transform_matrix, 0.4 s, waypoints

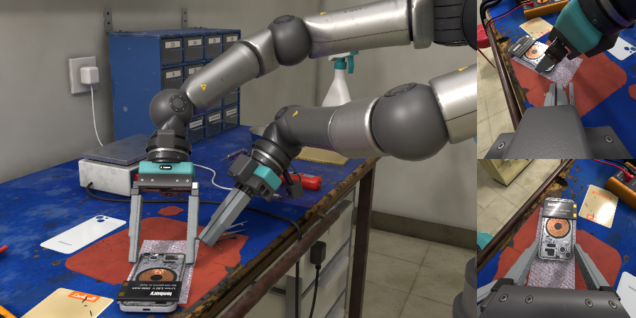R 536 -103 19, 16 55 -82, 96 -28 0, 70. L 457 -143 21, 68 23 -69, 32 -95 0, 2. Camera 612 569 367, -26 -92 -29, -96 27 1
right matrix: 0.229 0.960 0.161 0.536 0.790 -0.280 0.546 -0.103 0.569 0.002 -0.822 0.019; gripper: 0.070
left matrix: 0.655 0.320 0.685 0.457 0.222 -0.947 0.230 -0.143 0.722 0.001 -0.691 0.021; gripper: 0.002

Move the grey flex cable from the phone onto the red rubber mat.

right matrix: 0.229 0.960 0.161 0.536 0.791 -0.280 0.545 -0.104 0.568 0.002 -0.823 0.017; gripper: 0.060
left matrix: 0.655 0.321 0.684 0.457 0.223 -0.947 0.231 -0.143 0.722 0.001 -0.692 0.017; gripper: 0.000
